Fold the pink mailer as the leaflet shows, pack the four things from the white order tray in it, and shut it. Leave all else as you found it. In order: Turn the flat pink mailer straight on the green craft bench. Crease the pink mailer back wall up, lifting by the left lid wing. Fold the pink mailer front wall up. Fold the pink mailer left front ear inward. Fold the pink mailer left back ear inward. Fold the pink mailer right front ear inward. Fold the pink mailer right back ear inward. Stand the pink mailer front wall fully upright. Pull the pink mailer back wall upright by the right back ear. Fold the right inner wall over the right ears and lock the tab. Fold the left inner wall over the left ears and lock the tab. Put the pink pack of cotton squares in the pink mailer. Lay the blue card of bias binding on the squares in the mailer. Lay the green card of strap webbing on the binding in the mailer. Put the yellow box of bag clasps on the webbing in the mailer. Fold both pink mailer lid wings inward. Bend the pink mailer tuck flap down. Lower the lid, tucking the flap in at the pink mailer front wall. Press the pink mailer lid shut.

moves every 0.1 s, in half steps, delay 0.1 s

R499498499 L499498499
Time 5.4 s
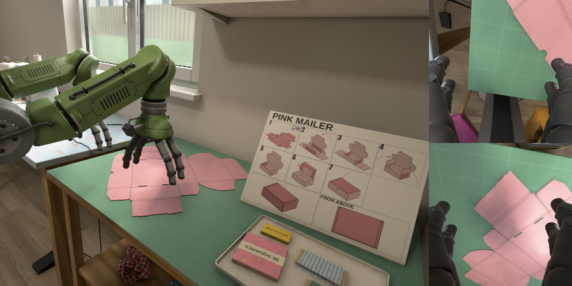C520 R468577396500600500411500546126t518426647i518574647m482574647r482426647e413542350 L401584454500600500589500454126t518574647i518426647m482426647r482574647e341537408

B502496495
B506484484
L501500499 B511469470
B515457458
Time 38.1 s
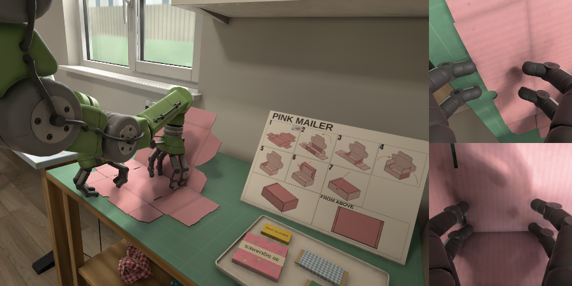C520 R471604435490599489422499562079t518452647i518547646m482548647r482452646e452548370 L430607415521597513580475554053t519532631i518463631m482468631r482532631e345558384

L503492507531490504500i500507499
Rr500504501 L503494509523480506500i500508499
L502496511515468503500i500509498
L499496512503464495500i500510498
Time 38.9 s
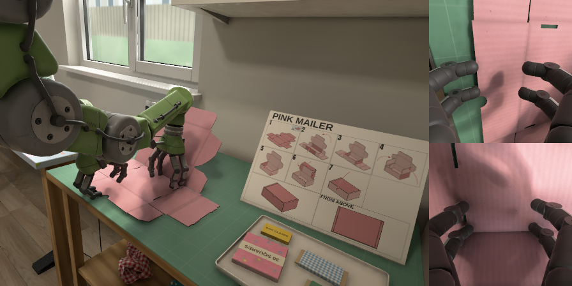C520 R471604435490599489422500563079t518452647i518547646m482548647r482452646e452548370 L429606418516594530555466576049t519532631i518467631m482465631r482532631e343558386

Rm500500501 L493496507485478473500m500504499
Rm500500501 L495496507482486470500i500506498m500505499
Rm500499500 L500496507480496469500i500504499m500506499
Rm500499500 L507496507483514476500i500502500
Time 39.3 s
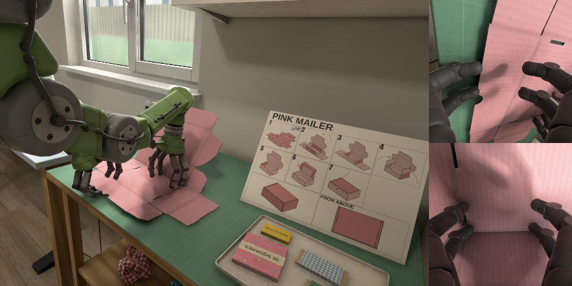C520 R471604435490599489422500563079t518452647i518547646m482548647r482452646e452548370 L427606419533592519537469587043t519532631i518473628m482464631r482532631e336556379

Rm500499500 L513496506485528483500i500500501m500507498
L517496504491536489500i500499502m500508498
Rm500500501r500505502 L518496502496538495500m500507498
Rm500499501 L516498501502538501500i500501500m500507498
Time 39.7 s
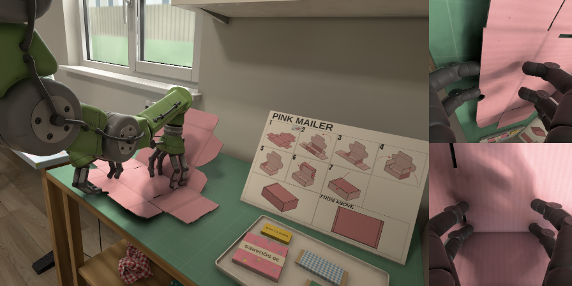C520 R471604435491599488422500563079t518452647i518547646m482549646r482452646e452548370 L430605419543590503555471579046t519532631i518470631m482467631r482532631e339557375

L514498500507536505500i500501500
L511498498508530506500
L509498497507522507500i500501500
Rr500504501 L507498497509516508500m500505500
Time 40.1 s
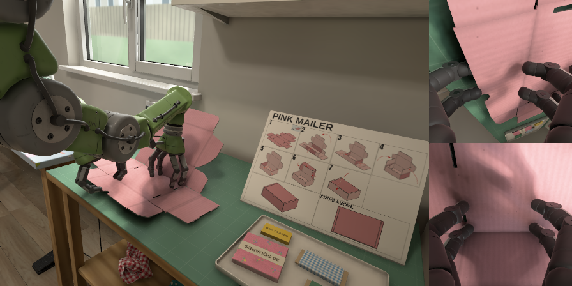C520 R471603435491599488422501563079t518452647i518547646m482549646r482452647e452548370 L431605418540592498570470565048t519532631i518469631m482469629r482532631e342558377

L508498498512516508500i500501499
L508496496519518508500
Rm500498502 L508494496526516511500m500502501
L506496502525500513500
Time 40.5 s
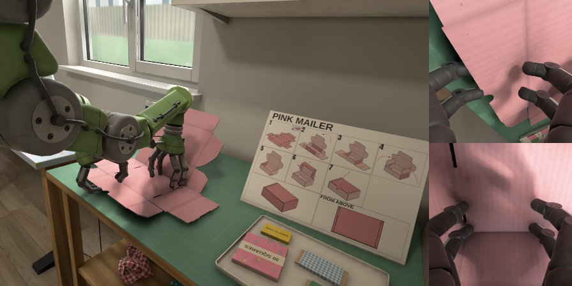C520 R471603435491599488422501563079t518452647i518547646m482549646r482452647e452548370 L432605417534594506580468550049t519532631i518467631m482471629r482532631e342559380

Rr500504500 L508496510520480509500m500500502
L507496515515468503500m500500501
L506496516508464498500i500502499
L503496517505462496500m500499500
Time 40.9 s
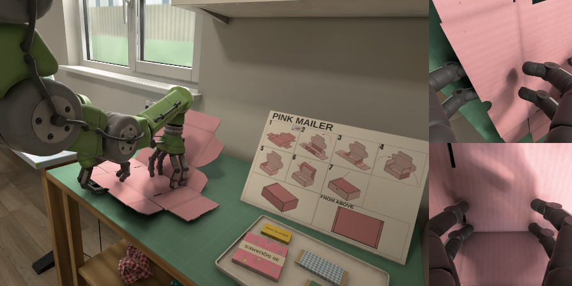C520 R471603435490599489422500563079t518452647i518547646m482548647r482452646e452548370 L432604419528594521573465559048t519532631i518468631m482470631r482532631e343559384

L501494516503464495500
Rr500505501 L502496508502478497500i500501500m500499500
Rm500498501 Lm500499500
L502500501
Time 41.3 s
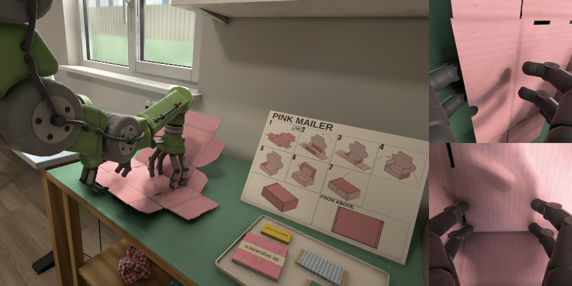C520 R471603435490599489422500563079t518452647i518547646m482548646r482452646e452548370 L432603422526592529558462572047t519532631i518469630m482469631r482532631e343559385

Li500500499m500499499
L498498503i500500499
R495526489499498497500e500504500 L484494513499498504500i500501500e499506494
R495528489505498493500 L471488524498496506500i500500501
R494530488507498493500 L483480525495496504500
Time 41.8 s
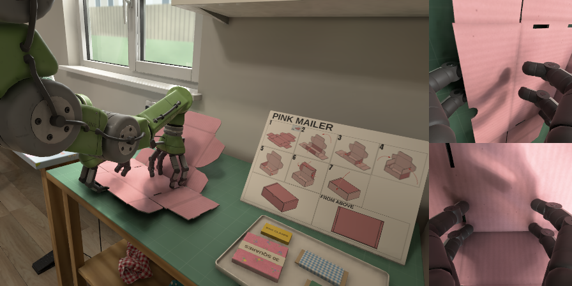C520 R471604435492599491422500563079t518452647i518547646m482548646r482452646e451549367 L430603424524593529558463572048t519532631i518468630m482467631r482532631e343559383

R495530489507498493500i500501501r500505502 L501474520491498503500
R495532489507496490500m500497501 L514474522489500502500
R495532489507496490500 L517474524489500502500i500502499m500503499
R495532489503498495500 L519478525489500502500i500503498m500505498
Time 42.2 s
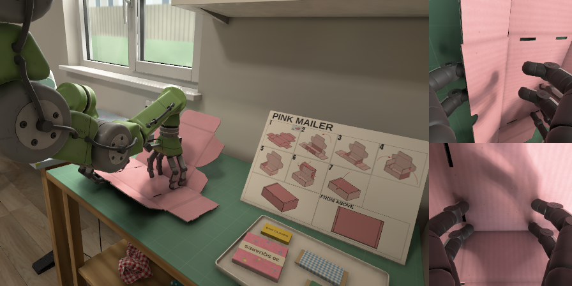C520 R470604435499600499422500562080t518452647i518548646m482548647r482452647e448552362 L430598428522595523558468575050t519532631i518466632m482464632r482532631e349559384

L521482526489502502500
Rm500498500r500505500 L524486529489502502500i500504498m500506497
Ri500501502 L526488530489500502500m500507498
L524494531489500502500m500507498
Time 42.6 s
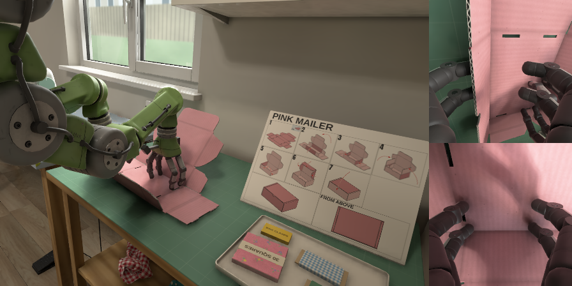C520 R470604435500600501422500563080t518452647i518548646m482548647r482452647e448553361 L434595433521596515558475577049t519532631i518467631m482465631r482532631e358558388

Rm500498500r500505501 L524498531489502502500i500504499
L526506530489502502500m500506498
L524510529489500502500m500506498
Rr500504501 L522516528490500500500
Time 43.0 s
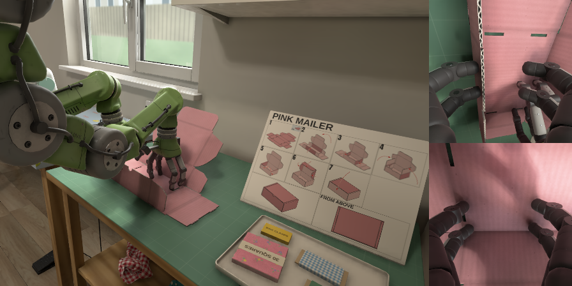C520 R470604435500600501422499563080t518452647i518548647m482548647r482452646e448553361 L439596439520598506559483579048t519532631i518468630m482469630r482532631e367557393

L521518526492502502500
L515512517
L507506507m500501501
Li500504500m500497502
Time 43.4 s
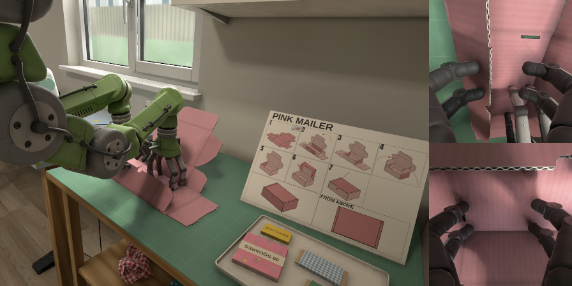C520 R470604435500600501422499563080t518452647i518548647m482548647r482452646e448553361 L442598442519598503560486579049t519532631i518467630m482473629r482532631e371556397

Lm500496502
Ri500502501 L496502499498500499500i500504500m500496501
L468494493493504500500
L436488487488506499500i500504500
